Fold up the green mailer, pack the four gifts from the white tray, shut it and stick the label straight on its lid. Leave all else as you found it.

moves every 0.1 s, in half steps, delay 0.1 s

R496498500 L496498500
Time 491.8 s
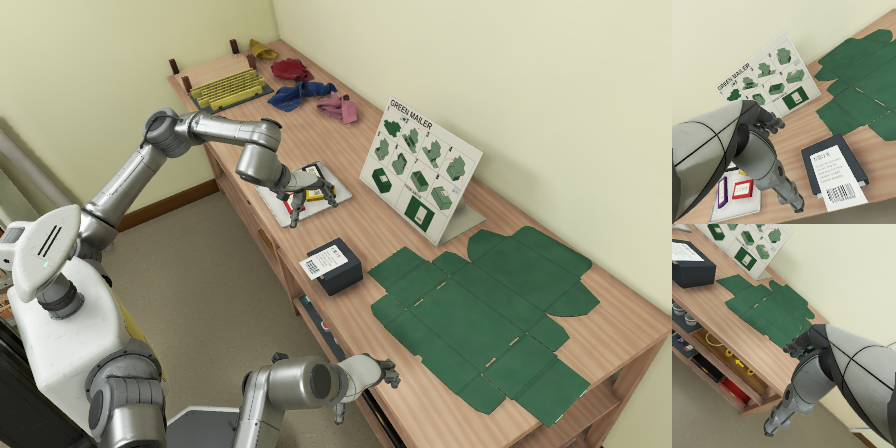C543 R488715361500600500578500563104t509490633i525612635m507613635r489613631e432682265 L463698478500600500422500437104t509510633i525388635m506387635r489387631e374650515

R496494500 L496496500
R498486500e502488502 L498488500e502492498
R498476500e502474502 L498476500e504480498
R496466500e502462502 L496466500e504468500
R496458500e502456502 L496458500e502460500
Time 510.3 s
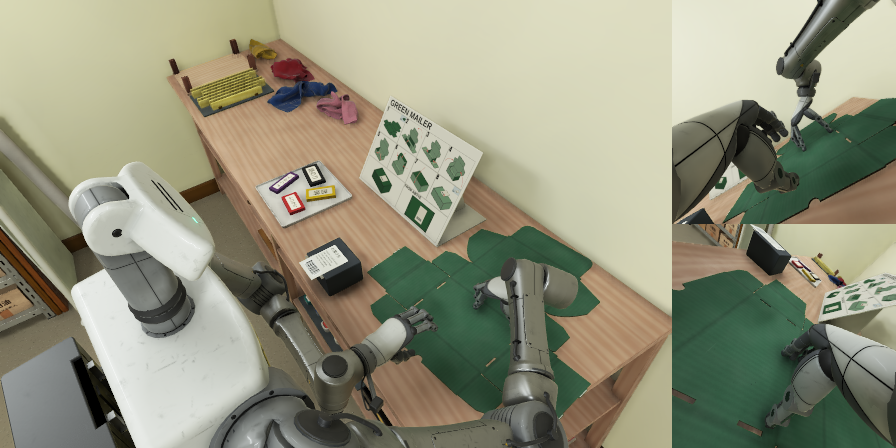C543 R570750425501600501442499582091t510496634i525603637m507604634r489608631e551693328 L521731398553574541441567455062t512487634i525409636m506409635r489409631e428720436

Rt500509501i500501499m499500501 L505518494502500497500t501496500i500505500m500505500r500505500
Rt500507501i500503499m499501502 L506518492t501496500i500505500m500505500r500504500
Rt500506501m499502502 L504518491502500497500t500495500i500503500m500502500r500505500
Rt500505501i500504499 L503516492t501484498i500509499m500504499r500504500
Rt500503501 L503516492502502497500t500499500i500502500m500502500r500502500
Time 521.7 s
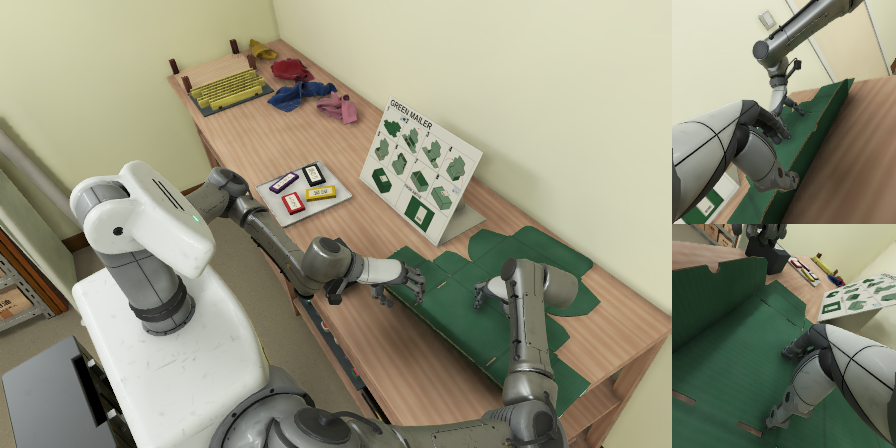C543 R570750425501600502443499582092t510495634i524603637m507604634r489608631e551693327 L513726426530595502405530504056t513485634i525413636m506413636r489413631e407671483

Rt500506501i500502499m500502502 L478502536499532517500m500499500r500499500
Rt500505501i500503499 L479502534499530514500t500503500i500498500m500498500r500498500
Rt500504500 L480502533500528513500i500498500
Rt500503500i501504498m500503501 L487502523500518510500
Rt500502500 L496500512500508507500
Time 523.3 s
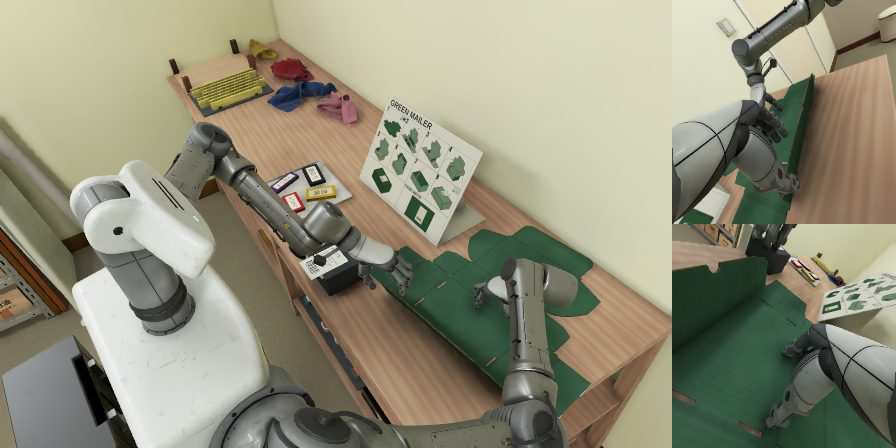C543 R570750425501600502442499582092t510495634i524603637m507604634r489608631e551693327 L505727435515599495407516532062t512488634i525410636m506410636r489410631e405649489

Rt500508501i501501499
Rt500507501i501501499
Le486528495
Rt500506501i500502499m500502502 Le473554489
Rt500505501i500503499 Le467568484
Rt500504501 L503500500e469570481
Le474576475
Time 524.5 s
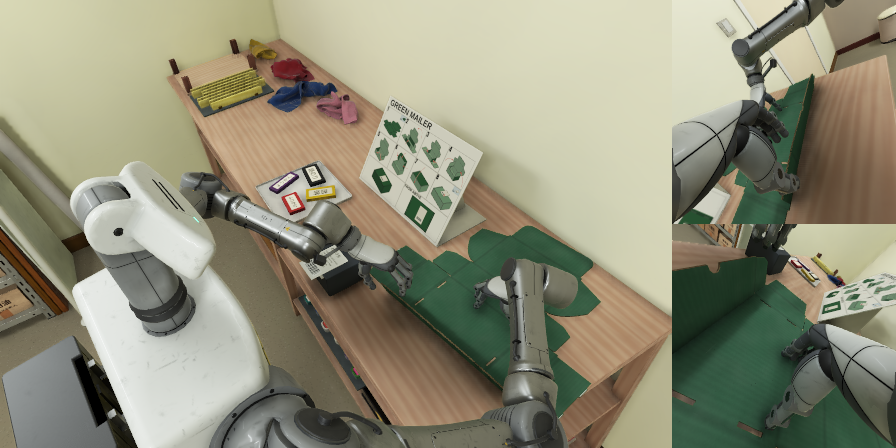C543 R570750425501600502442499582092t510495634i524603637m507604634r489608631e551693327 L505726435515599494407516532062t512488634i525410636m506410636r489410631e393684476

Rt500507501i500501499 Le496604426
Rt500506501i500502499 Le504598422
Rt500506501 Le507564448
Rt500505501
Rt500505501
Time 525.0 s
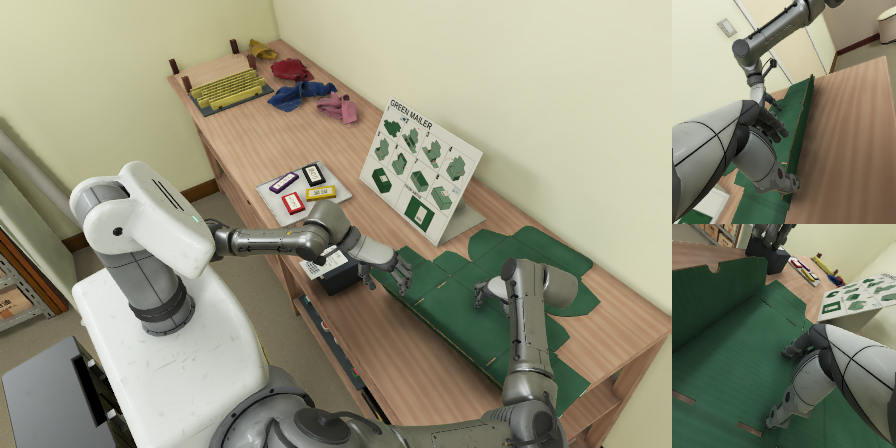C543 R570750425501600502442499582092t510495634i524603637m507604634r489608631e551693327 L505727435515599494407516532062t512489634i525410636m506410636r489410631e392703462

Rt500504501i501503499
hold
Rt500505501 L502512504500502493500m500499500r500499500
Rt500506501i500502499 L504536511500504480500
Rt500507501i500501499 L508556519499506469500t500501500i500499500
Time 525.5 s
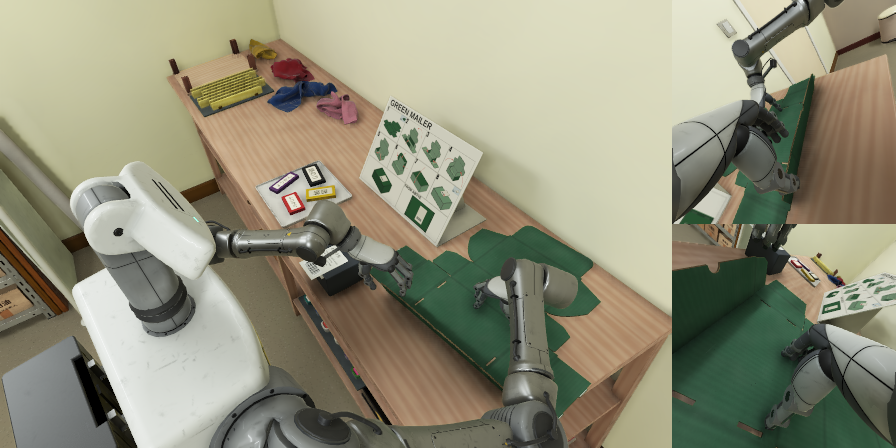C543 R570750425501600502443499582092t510495634i524603637m507604634r489608631e551693327 L506728435519598495408520533062t512489634i525410636m506410636r489410631e389704460

Rt500507501i500501499 L515564524498506466500m500499500r500499500
Rt500507501 L523560530497506470500
Rt500507501 L533552533499504479500
L542536534497504488500t500499500m500501500r500501500
Rt500506501i501502499 L550518530496510495500t500492500i500504500m500503500
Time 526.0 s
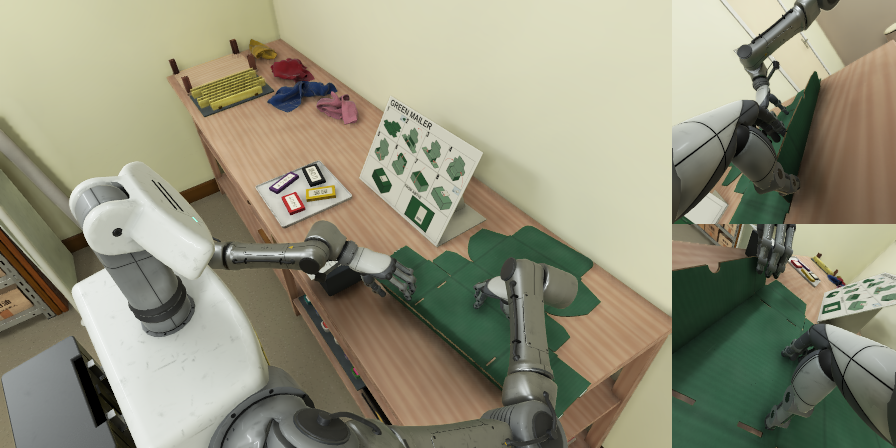C543 R570750425501600502442499582092t510495634i524603637m507604634r489608631e551693327 L512742442542590492417542537064t512489634i525409636m506409635r489409631e386705459

Rt500505501 L555500527495514496500t500501500i500502500r500503500e561458552
Rt500504501i501503499 L558488519491518496500t500495500i500502500m500501500r500505500e566458548
L559482505488518493500t500488498i499505499m500503499e569468535
L559480492486518489500t502475496i499512499m500506499e566486515
Rt500505501 L554486476484520488500t501477496i499511499
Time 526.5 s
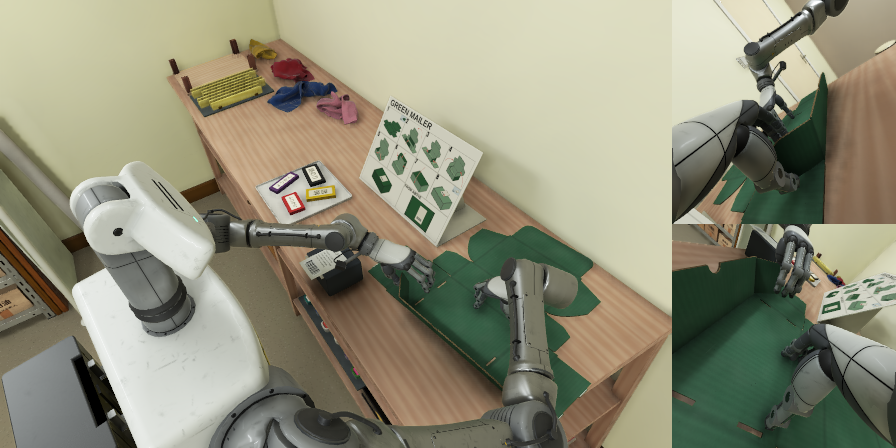C543 R570750425501600502443499582092t509495634i524603638m507604634r489608631e551693327 L526741446545587479425549545052t513482634i524414635m506413635r489414631e402697469

Rt500506501i500502499 L545494461484522491500t499505501i501499501m500501501r500501500
Rt500507501 L533500450488526493500t497514503i501495501m500500501r500502500
Rt500507501 L523506444495530496500t497518502
Rt500507501 L511510440500532500500i500501500m500502500r500503500
Rt500506501 L499514442500530503500t499504500i500501500
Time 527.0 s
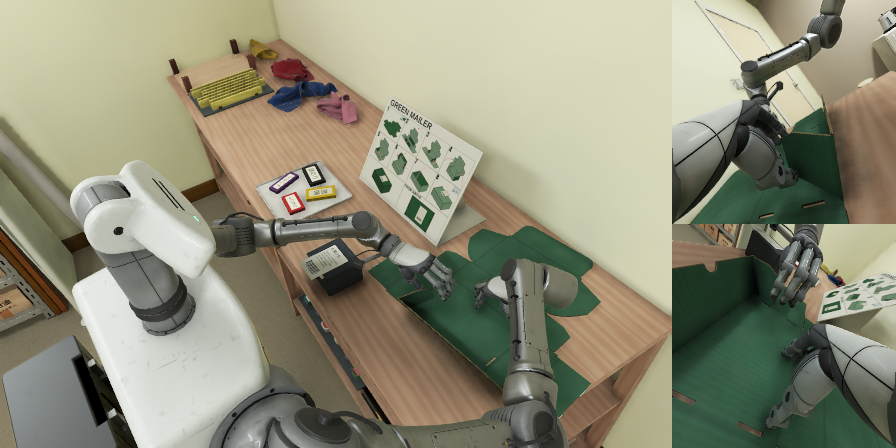C543 R570750425501600502443499582092t510495634i524603637m507604634r489608631e551693327 L535740434544581461441559555051t513484634i525417636m506416636r489416631e416701464

Rt500506501 L489518449500524503500t501496500i500503500m500503500r500503500
Rt500505501 L481518455502514501500t501490499i500504499m500502499
Rt500505501i501503499 L483516467t502477497i499511498m500505499
Rt500504501 L491508483t503467492i499518496m500509498
L504500508499498502500t500502501i500496501m500499501
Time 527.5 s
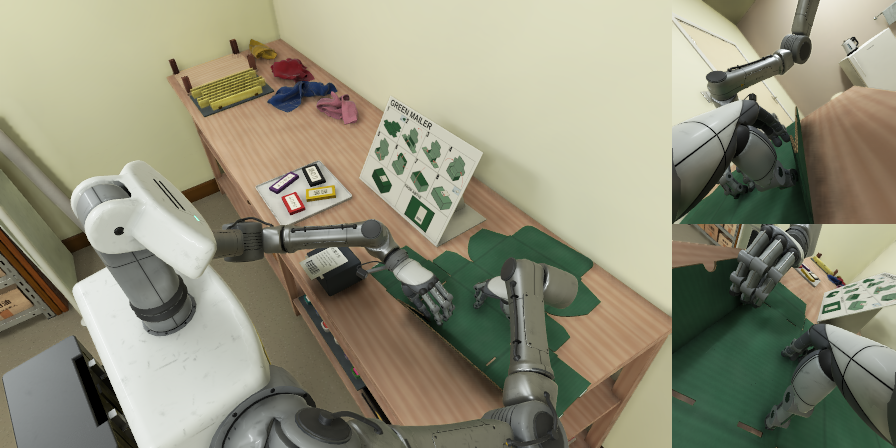C543 R570750425501600502442499582092t510495634i524603637m507604634r489608631e551693327 L531743423537582456449557564035t515474633i524425634m506421635r489419631e417703462

L517490541500492503500t498513502m500496501e508484516
Rt500506501i500502499 L525482569502486504500t496524504i501487502
Rt500507501i500501499 L521480584502482504500t497515501
Rt500508501i500501499m499501502 L519484590503480502500t499504500
Rt500508501 L521490597503484502500t500498500
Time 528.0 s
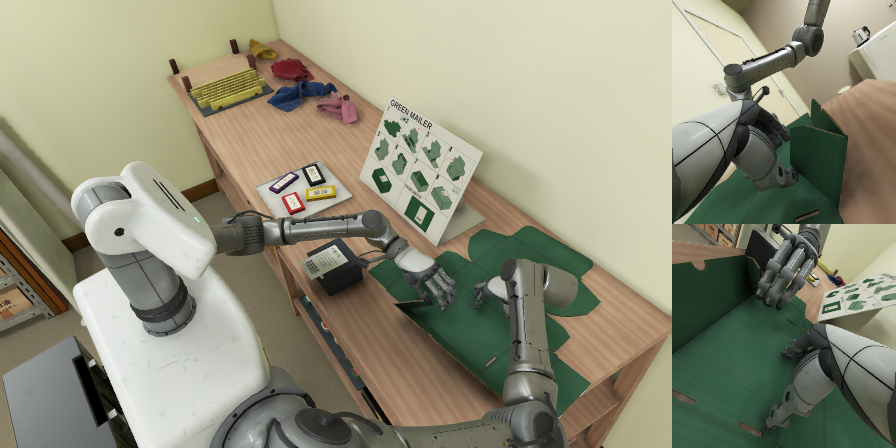C543 R570750425501600502443499582092t510495634i524603637m507604634r489608631e551693327 L535740437539583461441555559049t513484634i525419635m506419635r489419631e418699466

Rt500507501 L526496598503488502500t501495500
Rt500506501i501502499m500502502 L530502599502490504500
Rt500505501i501502499 L532502600502490504500e550472510
Rt500504501i501503499 L529502600505492504500e556466510
L525502599505494504500r500499500e561464506
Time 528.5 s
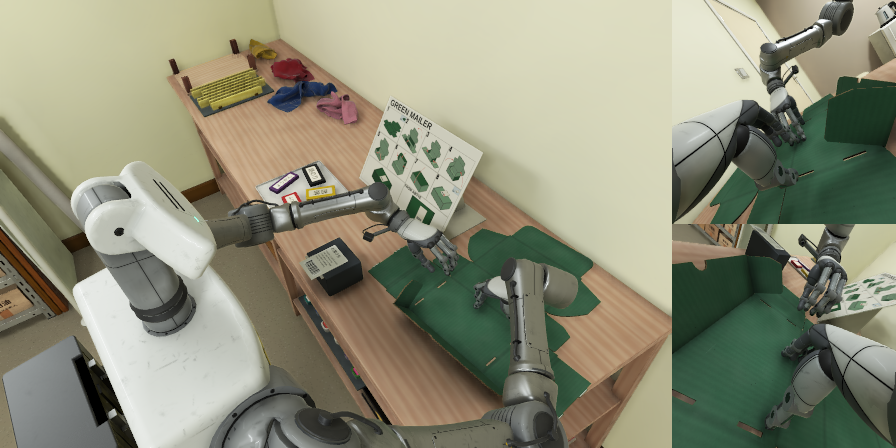C543 R570750425501600502442499582092t510495634i524603637m507604634r489608631e551693327 L542739463541585466434553553045t514480634i525419635m506419635r489419631e429692469

L522502593505494504500
Rt500505501i500502499 L520500576
Rt500506501 L513500545503496502500
Rt500507501i500501499 L507502520
Rt500507501i500501499
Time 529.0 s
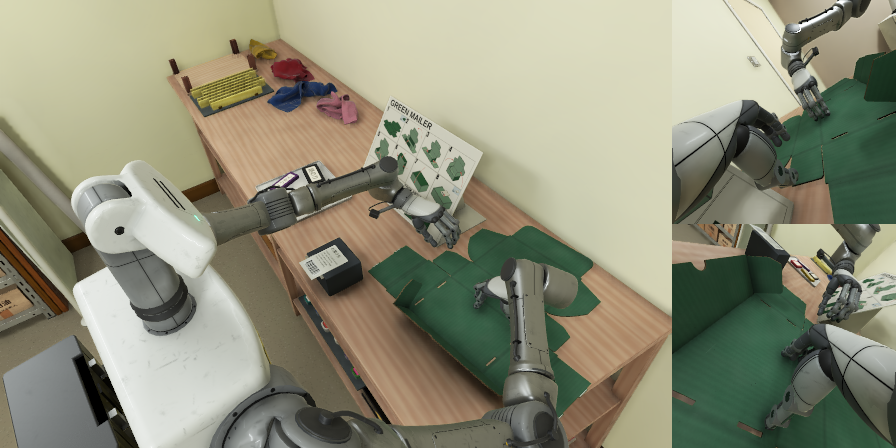C543 R570750425501600502443499582092t510495634i524603637m507604634r489608631e551693327 L546739481540586469431551552045t514480634i525419635m506419635r489418631e440686469

Rt500507501i500501499
Rt500506501i500502499
Rt500506501
Rt500505501i501502499 L503508500
Rt500505501i501503499 L504524498
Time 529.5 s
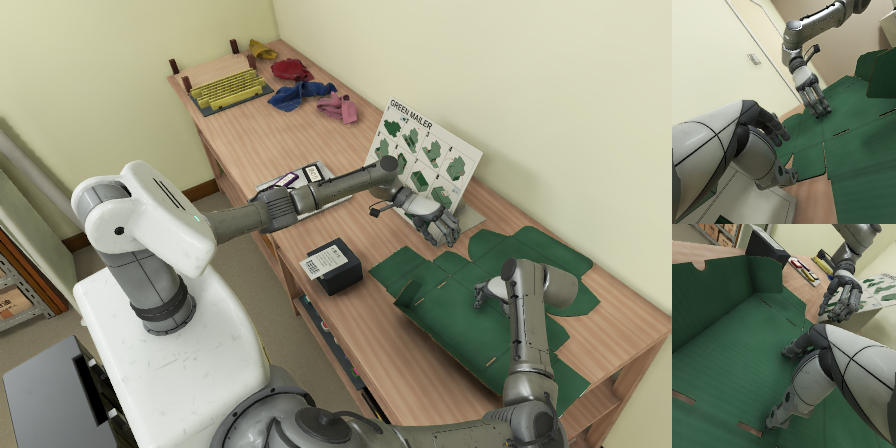C543 R570750425501600502442499582092t510495634i524603637m507604634r489608631e551693327 L546740482540587470431550552045t514480634i525419635m506419635r489418631e441686469

Rt500504501 L506538495
L508540493
L508530493
Rt500506501i500502499 L511516489
Rt500507501i500501499m499501502 L512508484t500501500
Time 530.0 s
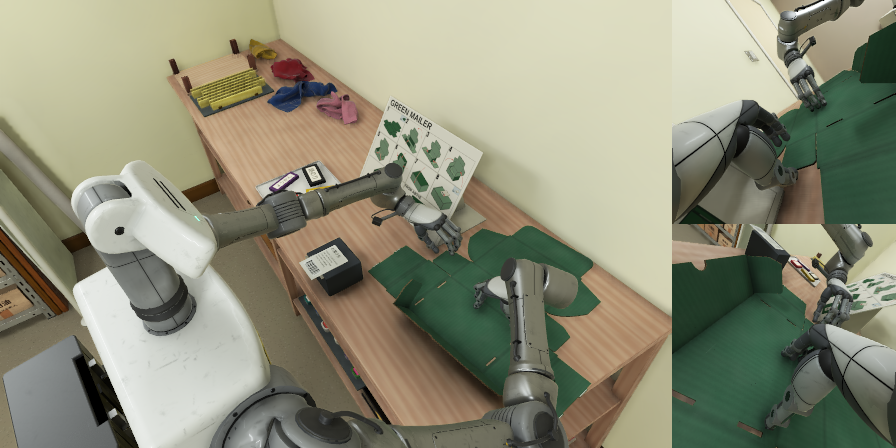C543 R570750425501600502442499582092t510495634i524603637m507604634r489608631e551693327 L548747481540587470431550552043t514478634i525419635m506419635r489418631e446687465

Rt500508501 L515506481
Rt500508501 L515506481t500503500
Rt500508501 L515506481
Rt500507501i501502499 L513508483t500501500
Rt500505501i501502499m500502502
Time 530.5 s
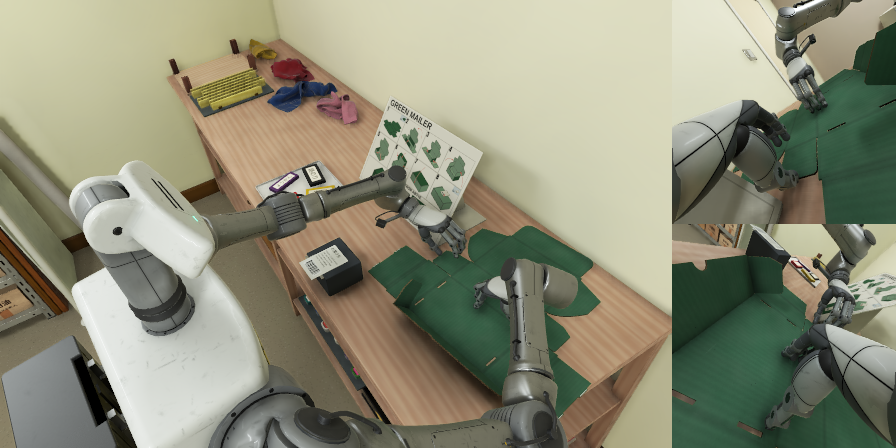C543 R570750425501600502442499582092t509495634i524602638m507603634r489608631e551693327 L550746478540587471430549553049t513484634i525419635m506419635r489418631e446688465

Rt500504501i501503499 Lt501496500
Ri501504498m500503501 Lt501494501
Rt500503500i501504498 Lt501493501
Lt501492501
Rt500504501 Lt501492500
Rt500503501 L507514488t502491500
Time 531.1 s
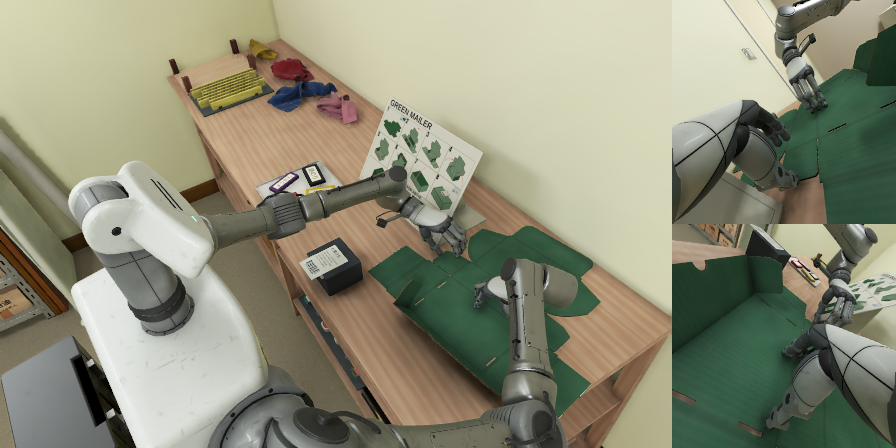C543 R570750425501600502442499582092t509495634i524603637m507604634r489608631e551693327 L550746478539588472430548553049t513484635i525419635m506419635r489418631e446687465

Rt500502501 Lt502490499
Ri501504498 L505512486t502489499
Rt500503500 L507508485
Rt500504501i501503499 L508498483t502488499
Rt500505501 L509484482
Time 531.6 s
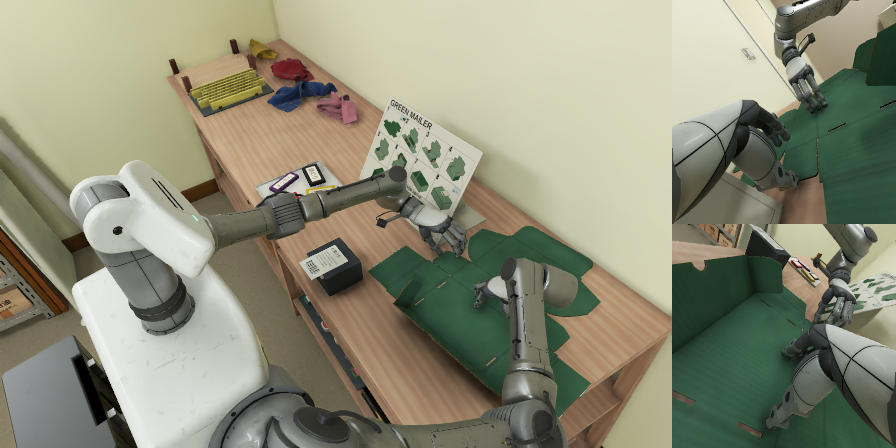C543 R570750425501600502442499582092t509495634i524603637m507603634r489608631e551693327 L550746477539588472430548553051t513485635i525419635m506419635r489418631e445688465

Rt500504501 L511468479t503485498e487496510
L514458475t503481498e487492513
Rt500505501 L517454471t504478497e489492511
Rt500505501i500502499 L522456464t504476497
Rt500505501i500502499 L522466464t505474496
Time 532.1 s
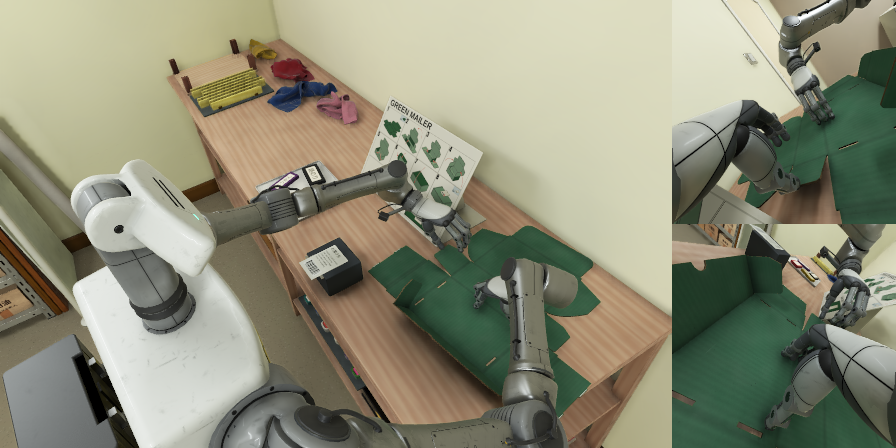C543 R570750425501600502442499582092t509495634i524603637m507604634r489608631e551693327 L553735474540588472430548553053t512488634i525419635m506419635r489418631e441685469

Rt500505501 L516488472t505474496
Rt500506501i501502499m500502502 L504504491t504478496
L489506514
Rt500506501i501502499 L474514533t499502502
Rt500506501i500501499 L467538543t498511503
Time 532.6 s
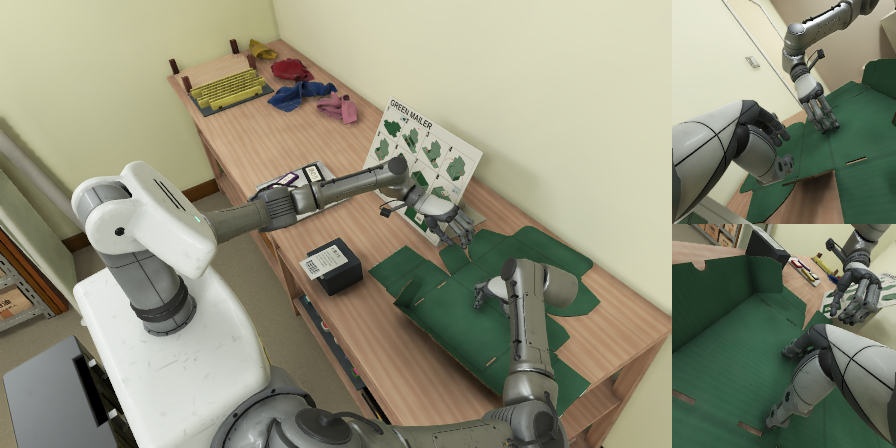C543 R570750425501600501442499582092t510496634i524603637m507604634r489608631e551693327 L552733475540587471431549553027t517461630i525419635m506419635r489418631e440685470

Rt500507501i500501499 L474554538t497516504
Rt500507501 L487548520t497515503
Rt500507501 L498538506
Rt500506501 L500534500t499504500
Rt500506501 L502528501
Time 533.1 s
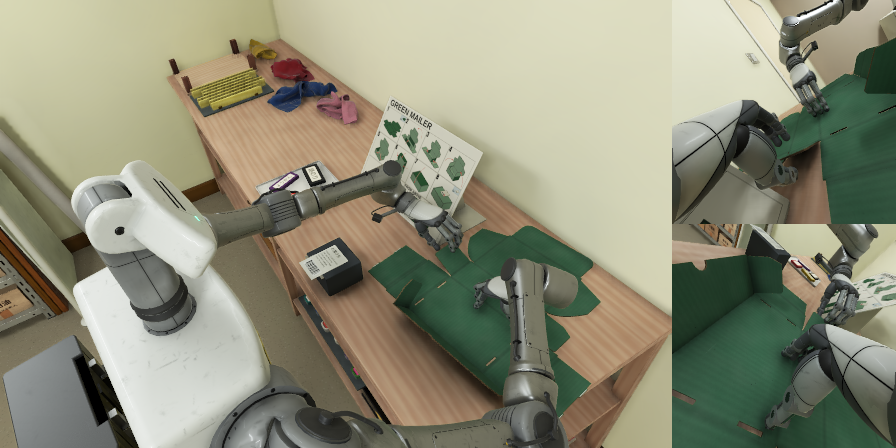C543 R570750425501600502442499582092t510496634i524603637m507604634r489608631e551693327 L547744480540586470431550552044t514479634i525419635m506419635r489418631e443687466

Rt500505501i501502499
Rt500505501
Rt500504501
L500502500
Rt500505501i500502499
Rt500506501i500501499
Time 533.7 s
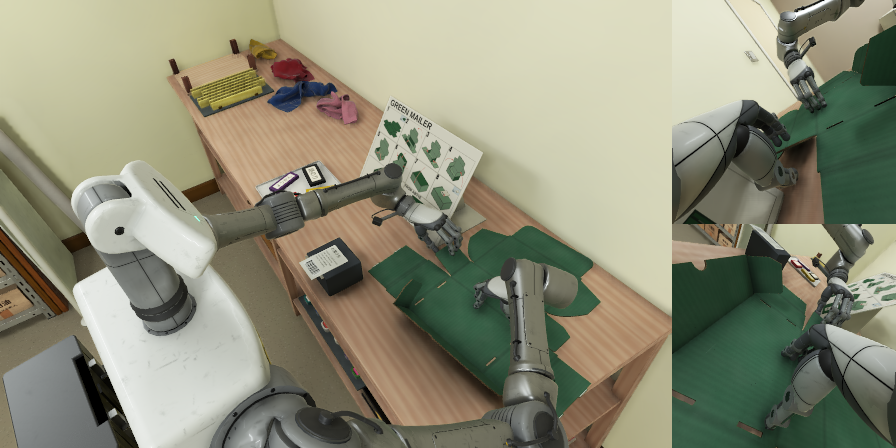C543 R570750425501600502442499582092t510495634i524603637m507604634r489608631e551693327 L547746480540587470431550552044t514479634i525419635m506419635r489418631e444687466

Rt500507501i500501499
Rt500507501 L502502501
Rt500507501
Rt500507501
Rt500506501
Rt500505501i501502499 L501500498
Rt500505501i501502499 L509500489
Rt500504501i501503499 L517498481
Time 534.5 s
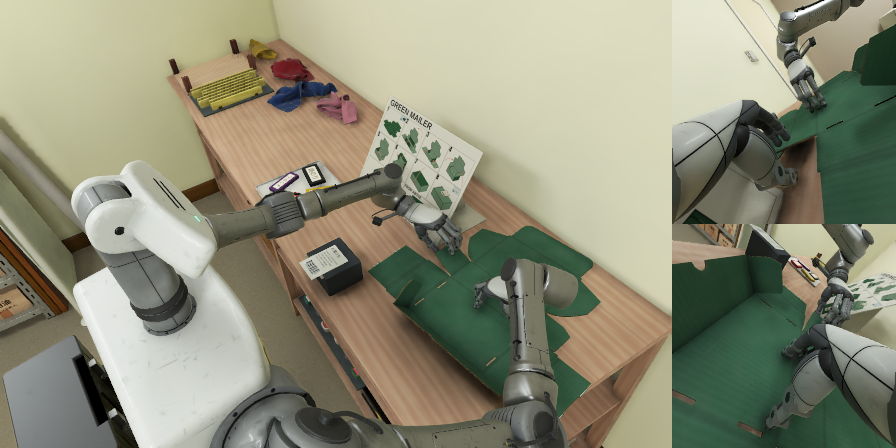C543 R570750425501600502442499582092t510495634i524603637m507604634r489608631e551693327 L548746480540587470431550552044t514479634i525419635m506419635r489418631e444688466

Rm500502502 L522490474
L521480476t500499500i500501500m500501500r500501500
Rt500506501i500502499 L522468474e494492508
Rt500507501i500501499 L525460471m500502500e493490512
Rt500508501i500501499 L529458462t500497500i500501500m500501500r500502500e498492509
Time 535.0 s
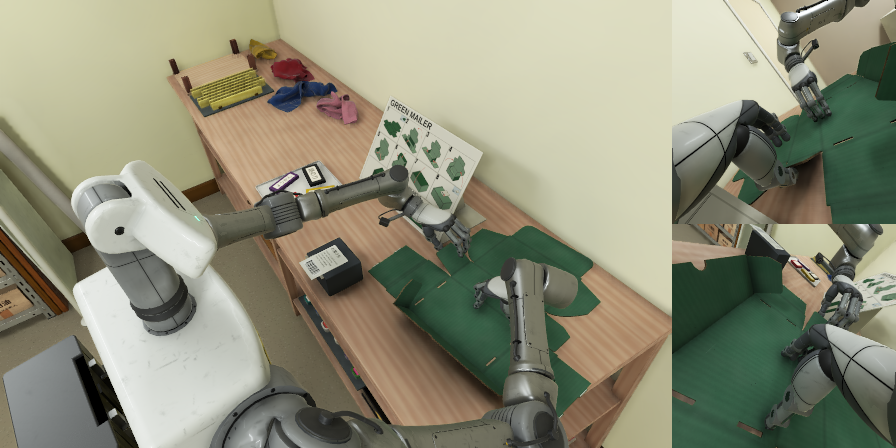C543 R570750425501600502443499582092t510495634i524603637m507604634r489608631e551693327 L553739473540587470431550552043t514479634i525419635m506420635r489419631e443687467

Rt500508501 L536466452t501491498i499505499m500502499r500506500
Rt500507501i500501499 L541482446t502481496i499510498m500505498
Rt500506501i500502499 L545500441t502477494i499512497m500506498
Rt500505501 L544520443t501481495
Rt500504501i501503499 L542536449t499496499i500501500m500501500
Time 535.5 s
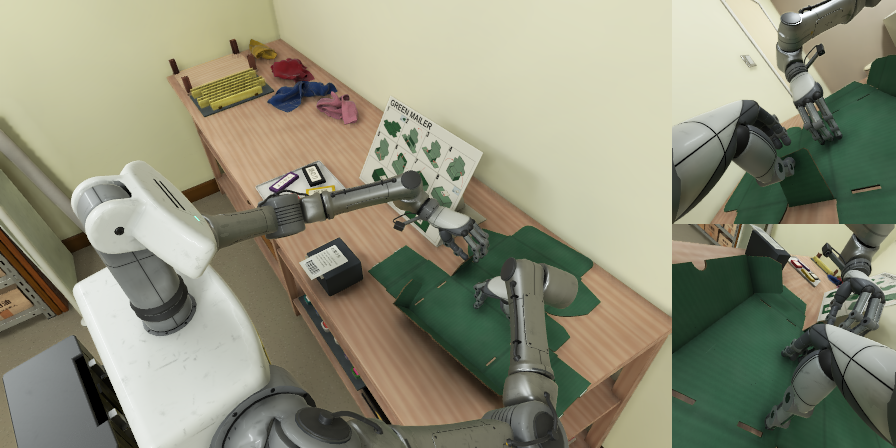C543 R570750425501600502442499582092t510495634i524603637m507604634r489608631e551693327 L563736459540587470431550552014t517459630i524432633m506426633r489425631e447688463

L533552457t498499501i500501501m500503501
Rt500503500 L527558465t496519506i501493503m500499502
Rt500505501i500502499 L515542481t496521505
Rt500506501 L506514495t496521504
Rt500505501i500502499 L496482509t496523502i500495500m500496500r500497500
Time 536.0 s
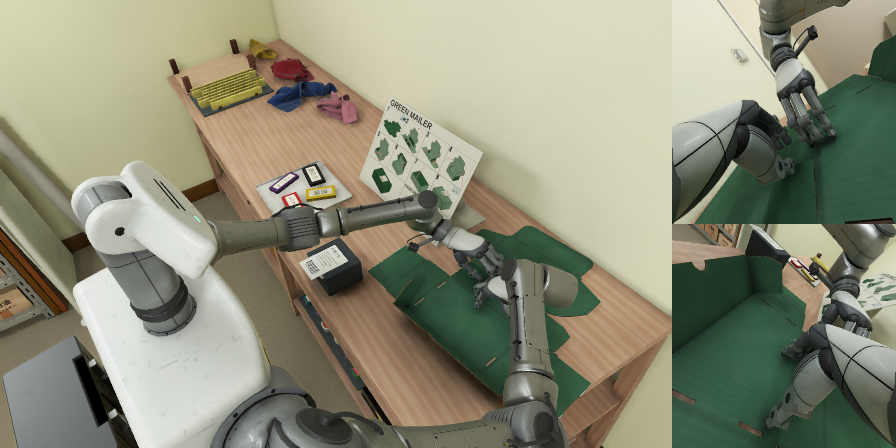C543 R570750425501600502442499582092t510495634i524603637m507604634r489608631e551693327 L569745452540586470431550552025t516467633i525425635m506426635r489425631e455691456

Rt500504500 L488452519t495527501i500493500m500493500r500493500e473482535
Ri501503499 L477436533t497521499
Rt500503501 L469440544
Rt500503501m499503502 L463460552t501494500i500499500
Ri500504498 L461474554t502487500
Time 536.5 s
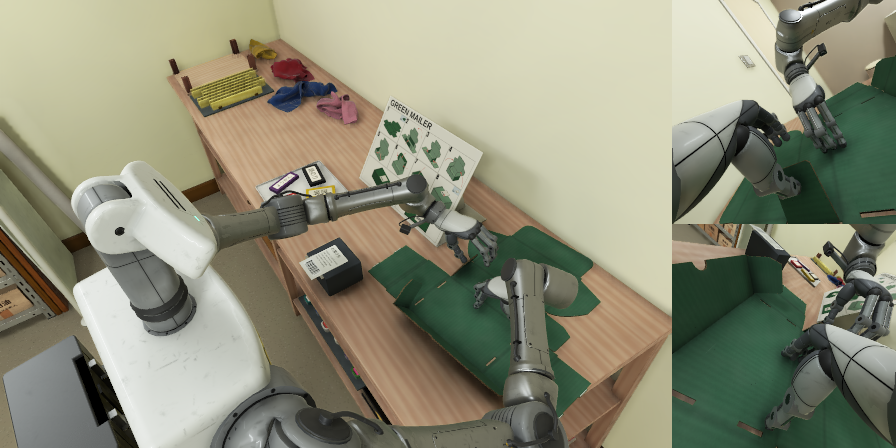C543 R570750425501600502442499582092t510495634i524603637m507604634r489608631e551693327 L563732461540587471431550552059t511494634i525419635m506419635r489418631e446687466

Rt500502500 L471486541t502486500
Rt500503500i500503498 L486494522
hold
L500502503
Rt500502500i501504498
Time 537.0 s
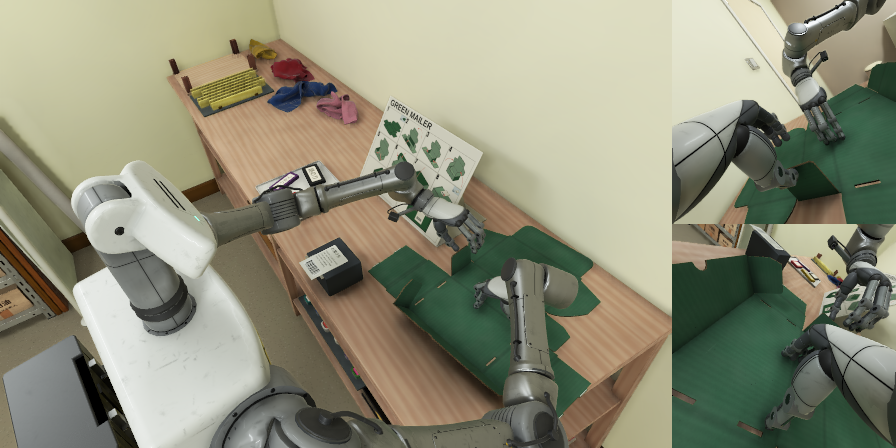C543 R570750425501600502442499582092t510495633i524603637m507604634r489608631e551693327 L558730466540587470431550552045t514480634i525419635m506419635r489418631e442686468

hold
R499536492m500503501 L501500498500502500500t500501500i500498500m500498500r500498500
R499510489t500501501 L494486495509510504500
R497478485t500502501i501508498m500501502r500499500 L483470489517520511500t500502500
R491442476i501503498m500499501r500497500 L475462483523528513500t500503500i500498500m500498500r500498500
R488410466t500503500i500501499m500497501r500496500 L469460474523528513500t500502500i500499500m500499500r500499500e507452523
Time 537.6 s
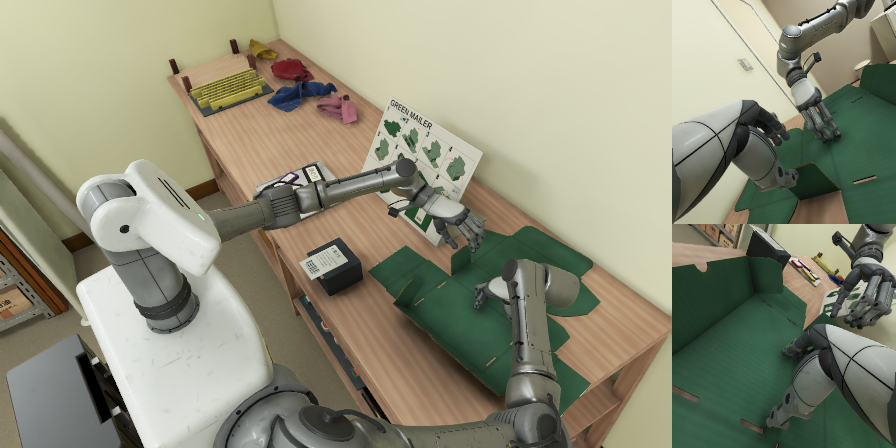C543 R570748424500600500442501582094t510496634i525607637m507606635r489608631e553692323 L556727466533590474434542562048t513481634i525417635m506417635r489416631e442681471

R482408451500504500500t501503500i500495499m500495500r500495500 L467464454527520513500t499504500i500496500m500496500r500496500
R479418439503512502500t501503500m500495500r500495500 L469476436530510513500t500501500i500499500m500499500r500499500
R476432426506522505500t501503500i500497500m500496500r500495500 L473492417532504514500t499504500i500496500m500496500r500496500
R472442418510530507500t501504500i500496500m500495500r500495500 L479506406533500513500t500501500i500499500m500499500r500499500
R468454413511534509500i500495500m500495500r500495500 L489526409529496512500t499504500i500496500m500496500r500496500
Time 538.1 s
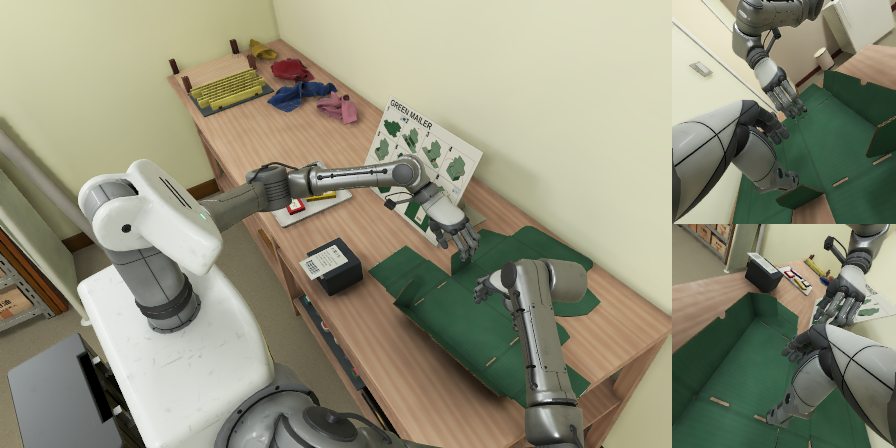C543 R565727409500600503452498588084t510501634i525603636m506600635r489600631e556693301 L548722452519598496439515578056t513485634i525413635m506413635r489412631e438673477

R462464411512536507500t501504500i500495500m500495500r500495500 L499544419521496509500t500501500i500499500m500499500r500499500
R456484413511536506500t501503500i500496500m500495500r500495500 L508564440515498507500t499504500i500496500m500496500r500496500
R448506417509534504500t501503500i500495500m500495500r500495500 L510576460509500504500t499506500i500494500m500494500r500494500
R441524419508534503500t501504500m500495500r500496500 L509578479504500501500t499507500i500493500m500493500r500493500
R441532422506534502500i500496500m500497500 L504574491i500495500
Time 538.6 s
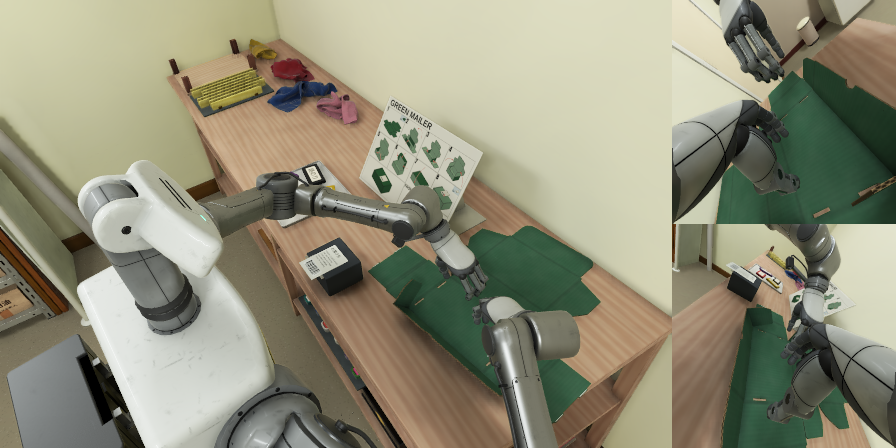C543 R554722387498599513482486597071t511506634i525595635m506592635r489592631e542703273 L549737436512599512437499578067t512491634i525407636m506407635r489406631e444680470

R457524447503522502500t501504500i500496500 L498566496
Rt500500499i500499500 L497558498
Rt500508500i500496500m500498500 L498550503
Rt500501500i500499500m500500499 L499542502
R499500502500500500500t500502500m500501500 L496540505
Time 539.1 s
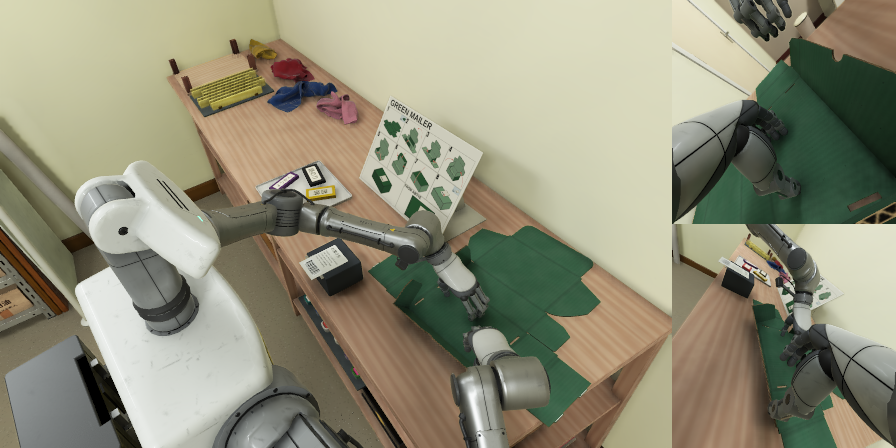C543 R547726379499599516495484599061t512512634i525590635m506589636r489591631e534707265 L550749435514598510437501578074t511494634i525405635m506404635r489403631e444686466

Rm500501500 Li500498501
Li500497501
Li501496501
hold
Li501495501
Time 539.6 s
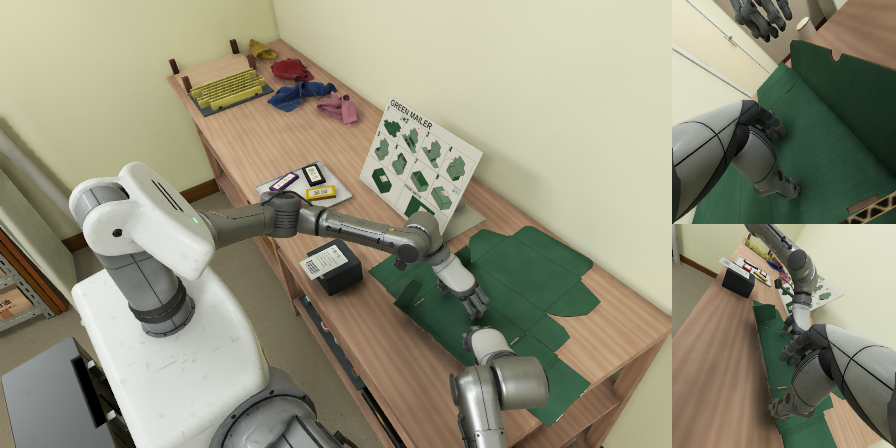C543 R547726379499599516495484599062t512512634i525590635m506590635r489591631e534707265 L550750435516598509438503578074t511495634i524406635m506404635r489403631e444686466

R503502502 Li501494501
R506504502
R506504502 Li501493501
hold
Li501493501
L498538503i501492500
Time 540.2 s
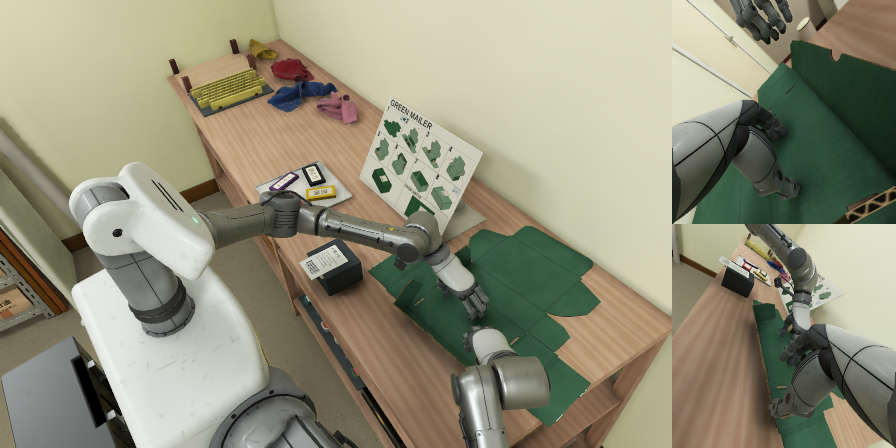C543 R548726379499599516495484599062t512512634i525590635m506590635r489591631e534707265 L550750435516598509438503578073t511494634i525406636m506404635r489403631e444686466

R503504502503500500500t500499500
R505522496514498501500 Li501491500
R507540490530496503500i500501500m500501500 Lt500501500
R511550486538496504500 Li501491500
R514554488539496502500
